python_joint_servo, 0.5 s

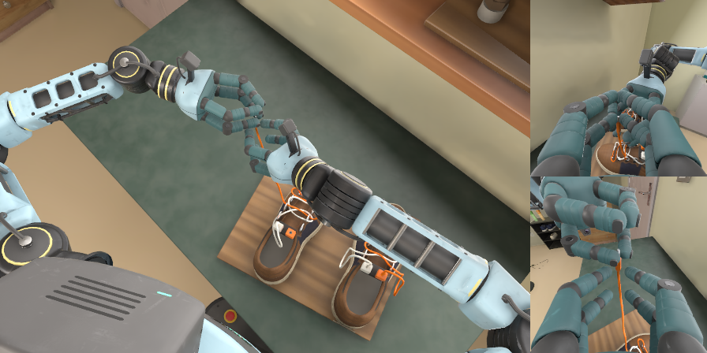R joints 86 42 -88 125 -122 31 -53, 438 86 351, 35 83 -43, 90 -42 -8, 16, tips 19 -16 131, 19 16 131, -19 16 131, -19 -16 131. L joints 66 75 -65 118 -24 40 -159, 449 100 412, 17 -97 -15, -98 -19 7, 0, tips 19 5 131, 19 -8 131, -19 -8 131, -19 8 131. Torso joints 777. Base. Camera 149 -127 1025, 31 23 -92, 48 -88 -6
right.servo_j([1.496, 0.725, -1.530, 2.178, -2.124, 0.542, -0.924])
right.gripper.move(0.016)
right.move_thumb(0.019, -0.016, 0.131)
right.move_index(0.019, 0.016, 0.131)
right.move_middle(-0.019, 0.016, 0.131)
right.move_ring(-0.019, -0.016, 0.131)
left.servo_j([1.144, 1.310, -1.132, 2.064, -0.414, 0.702, -2.773])
left.gripper.move(0.000)
left.move_thumb(0.019, 0.005, 0.131)
left.move_index(0.019, -0.008, 0.131)
left.move_middle(-0.019, -0.008, 0.131)
left.move_ring(-0.019, 0.008, 0.131)
torso.move(0.777)
base.move(0.000, 0.000, 0.000)

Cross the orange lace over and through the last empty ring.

right.servo_j([1.493, 0.721, -1.529, 2.176, -2.131, 0.543, -0.920])
right.gripper.move(0.003)
right.move_thumb(0.019, -0.009, 0.131)
right.move_index(0.019, 0.011, 0.131)
right.move_middle(-0.019, 0.011, 0.131)
right.move_ring(-0.019, -0.011, 0.131)
left.servo_j([1.145, 1.310, -1.132, 2.064, -0.415, 0.702, -2.772])
left.move_thumb(0.019, 0.003, 0.130)
left.move_index(0.019, -0.005, 0.129)
left.move_middle(-0.019, -0.004, 0.129)
left.move_ring(-0.019, 0.004, 0.129)
